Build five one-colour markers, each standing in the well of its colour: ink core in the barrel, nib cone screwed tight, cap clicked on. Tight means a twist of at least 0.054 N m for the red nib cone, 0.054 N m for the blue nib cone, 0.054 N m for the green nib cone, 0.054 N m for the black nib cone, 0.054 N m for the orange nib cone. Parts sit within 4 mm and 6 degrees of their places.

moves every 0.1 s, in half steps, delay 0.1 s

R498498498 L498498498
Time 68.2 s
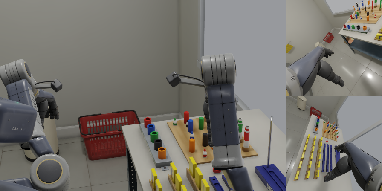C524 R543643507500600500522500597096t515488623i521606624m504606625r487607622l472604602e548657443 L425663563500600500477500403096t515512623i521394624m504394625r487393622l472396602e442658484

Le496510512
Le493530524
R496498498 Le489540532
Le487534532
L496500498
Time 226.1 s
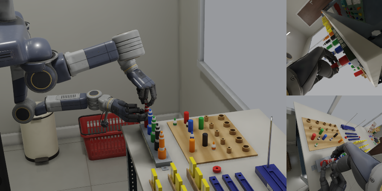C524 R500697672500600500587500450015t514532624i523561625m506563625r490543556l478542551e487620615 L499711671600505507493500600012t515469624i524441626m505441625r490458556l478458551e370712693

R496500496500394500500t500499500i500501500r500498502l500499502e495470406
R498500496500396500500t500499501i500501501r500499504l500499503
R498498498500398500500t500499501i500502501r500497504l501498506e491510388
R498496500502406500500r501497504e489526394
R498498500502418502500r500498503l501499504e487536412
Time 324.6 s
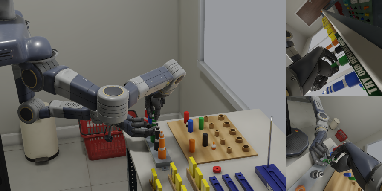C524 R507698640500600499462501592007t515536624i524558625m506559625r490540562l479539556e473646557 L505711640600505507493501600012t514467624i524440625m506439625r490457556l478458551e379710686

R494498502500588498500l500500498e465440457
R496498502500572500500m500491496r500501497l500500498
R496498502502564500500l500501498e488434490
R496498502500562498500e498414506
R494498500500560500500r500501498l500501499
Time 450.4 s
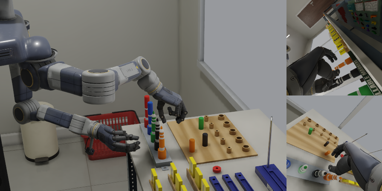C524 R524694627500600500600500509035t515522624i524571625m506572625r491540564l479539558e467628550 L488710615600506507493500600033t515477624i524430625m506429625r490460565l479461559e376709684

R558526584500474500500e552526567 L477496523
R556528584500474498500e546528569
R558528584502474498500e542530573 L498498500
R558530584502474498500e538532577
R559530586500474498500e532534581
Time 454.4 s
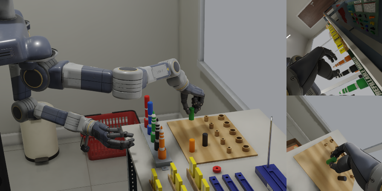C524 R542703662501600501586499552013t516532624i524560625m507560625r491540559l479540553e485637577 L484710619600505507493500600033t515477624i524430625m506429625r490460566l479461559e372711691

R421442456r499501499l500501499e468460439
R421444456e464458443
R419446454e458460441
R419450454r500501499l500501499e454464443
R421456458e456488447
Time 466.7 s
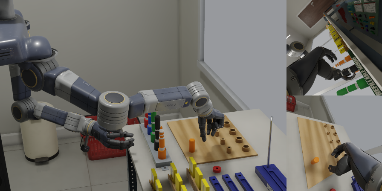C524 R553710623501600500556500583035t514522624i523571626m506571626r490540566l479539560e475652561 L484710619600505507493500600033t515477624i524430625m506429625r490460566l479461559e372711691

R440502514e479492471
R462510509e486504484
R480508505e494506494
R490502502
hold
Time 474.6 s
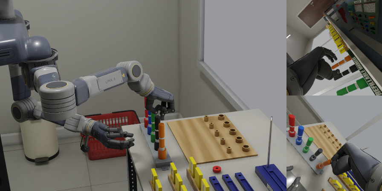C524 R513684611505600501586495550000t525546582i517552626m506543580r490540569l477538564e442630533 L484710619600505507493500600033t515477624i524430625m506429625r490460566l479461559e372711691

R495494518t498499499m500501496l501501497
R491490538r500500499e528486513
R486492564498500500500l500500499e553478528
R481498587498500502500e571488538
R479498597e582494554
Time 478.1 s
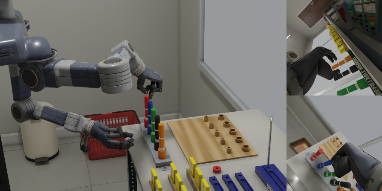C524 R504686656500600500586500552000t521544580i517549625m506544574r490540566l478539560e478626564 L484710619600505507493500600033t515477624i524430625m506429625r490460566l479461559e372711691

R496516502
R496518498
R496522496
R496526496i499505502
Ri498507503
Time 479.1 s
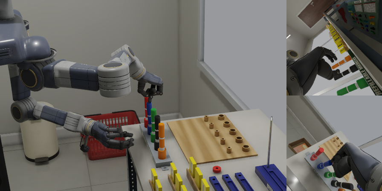C524 R505688657502600502585498552000t521544580i518542623m506544574r490540566l478539560e478629563 L484710619600505507493500600033t515477624i524430625m506429625r490460566l479461559e372711691

R496478494e496478498
R500470484i498509503
R501472468i500498500
R504482448
R508496434i501495498e454500441
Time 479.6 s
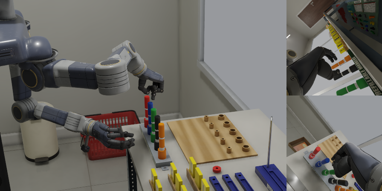C524 R505684652500600500585500552000t521544580i516553626m506544574r490540566l478539560e475625560 L484710619600505507493500600033t515477624i524430625m506429625r490460566l479461559e372711691

R506512446e463506455
R505524470i500499500e481514479
R502526490i500497500e494518488
R498524498i500498499e500514498
R496518500i500499500
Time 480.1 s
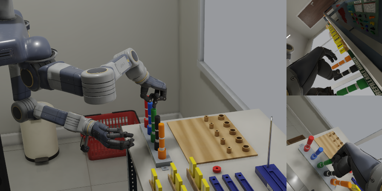C524 R507687641500600500585500552000t521544580i517548625m506544574r490540566l478539560e467628550 L484710619600505507493500600033t515477624i524430625m506429625r490460566l479461559e372711691

R496518498i500502501
R496520498
R496524498
R496526496i499505502
hold
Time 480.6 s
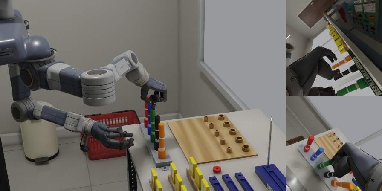C524 R508688641502600501585498552000t521544580i518543623m506544574r490540566l478539560e468629550 L484710619600505507493500600033t515477624i524430625m506429625r490460566l479461559e372710691

hold
R494502496i498507503
R494480494i498508503
R502470484i498507502
R503472468i500501500e471480477
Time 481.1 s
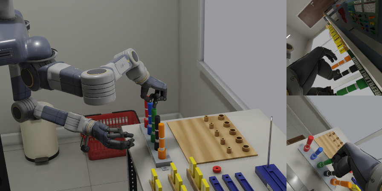C524 R508686640500600500585500552000t521544580i517550625m506544574r490540566l478539560e467628550 L484710619600506507493500600033t515477624i524430625m506429625r490460566l479461559e372711691

R506484448i500498499e457488463
R510494436e449502457
R510512448i500498500
R507526472
R502526490
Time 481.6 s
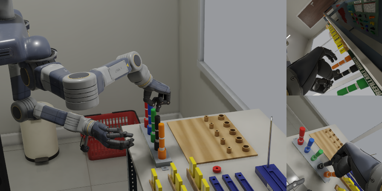C524 R510685626500600500585500552000t521544580i517549625m506544574r490540566l478539560e456627541 L484710619600505507493500600033t515477624i524430625m506429625r490460566l479461559e372710691

R498522500
R496516502
R494520498i500502501
R496524496i499505502
R496526496
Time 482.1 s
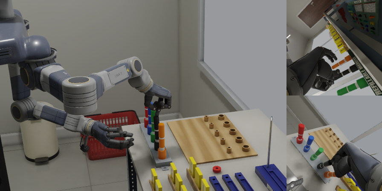C524 R511688626501600501585498552000t521544580i518543623m506544574r490540566l478539560e456630540 L484710619600505507493500600033t515477624i524430625m506429625r490460566l479461559e372710691

hold
hold
R494500496i499508503
R496480494i498509503e496476500
R502470486i499508502
R503470470i500501500
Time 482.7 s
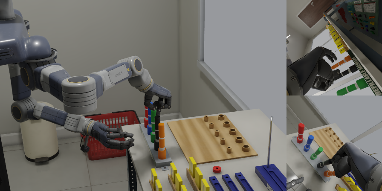C524 R511687625500600500585500552000t521544580i517549625m506544574r490540566l478539560e455628540 L484710619600505507493500600033t515477624i524430625m506429625r490460566l479461559e372710691

R504482448i500499500
R510496434i500501500
R508514448i500501500e463514481
R505526470e482512491
R502526490i500498500
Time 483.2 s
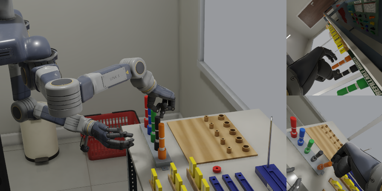C524 R513685612500600500586500552000t521544580i517548624m506544574r490540566l478539560e445629534 L484710619600505507493500600033t515477624i524430625m506429625r490460566l479461559e372711691

R498520498i500498499
R496516500i500500501
R496518500i500502501
R498520498
R496524498i499505502
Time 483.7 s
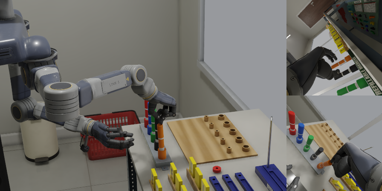C524 R514689611501600501585499552000t521544580i518542622m506544574r490540566l478539560e444631534 L484710619600505507493500600033t515477624i524430625m506429625r490460566l479461559e372710691

Ri498508503
Ri498510504
Ri498511505
Ri497512505
R494518496i497514505
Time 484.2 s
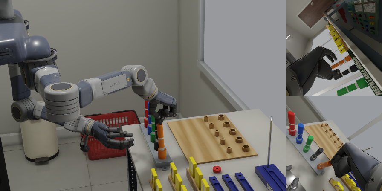C524 R514689611501600501585498552000t521544580i519539621m506544574r490540566l478539560e444632534 L484710619600505507493500600033t515477624i524430625m506429625r490460566l479461559e372710691

R496498496i498512504
R494472496i497514504
R484440498i498512503e482466495
R464418497i499503501e468450493
R440426492i500497499
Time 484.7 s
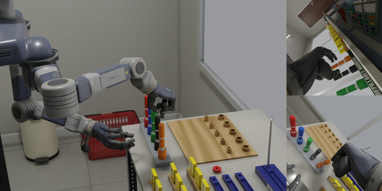C524 R512680610500600500586500552000t521544580i516553626m506544574r490540566l478539560e443628533 L485710619600506507493500600033t515477624i524430625m506429625r490460566l479461559e372711691

R426444488i501495499
R436464488
R454478491e458492491
R476488497e476494495
Re492496498
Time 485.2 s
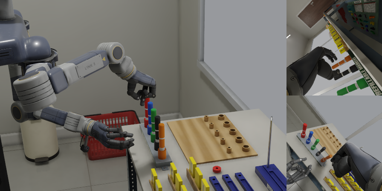C524 R497668607501600500586499552000t521544580i518547624m506544574r490540566l478539560e428621530 L484710619600505507493500600033t515477624i524430625m506429625r490460566l479461559e372711691

hold
hold
hold
Rt500501507i499510503m500500504r500500501
Rt498493527i498524505m499501520r500498513l501498505
Rt496470542i498545503m498522542r499507537l500500526
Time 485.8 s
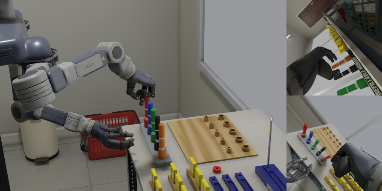C524 R496668607500600500585500552000t521545582i517549625m506544575r490540566l478539560e427621530 L484710619600505507493500600033t515477624i524430625m506429625r490460566l479461559e372711691

Rt495447533i503547497m498555544r497544553l497525546
Rt496453515i505532496m499553528r498561540l493560537
Ri504516496m500534507r499551516l494562514
Rt499490498i502505499m500517500r500528499l498538496
Rt500496499m500509499r500512498l500514494
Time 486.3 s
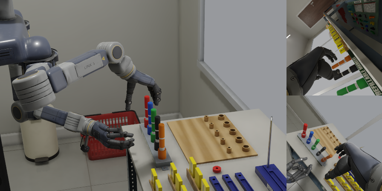C524 R497668607500600500585500552095t515491624i520604625m504597626r488594624l472590608e427621530 L484710619600505507493500600033t515477624i524430625m506429625r490460566l479461559e372711691

hold
hold
hold
hold
hold
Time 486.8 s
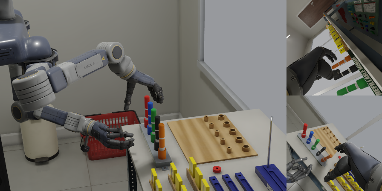C524 R496668607500600500585500552096t515488623i521605624m504606625r488606622l472602604e427621530 L484710619600505507493500600033t515477624i524430625m506429625r490460566l479461559e372711691

hold
hold
hold
hold
hold
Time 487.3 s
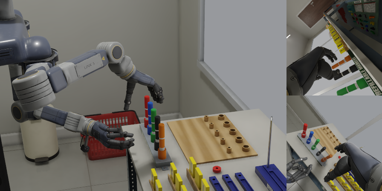C524 R496668607500600500585500552096t515488623i521605624m504606625r488606622l472602604e427621530 L484710619600505507493500600033t515477624i524430625m506429625r490460566l479461559e372711691

done
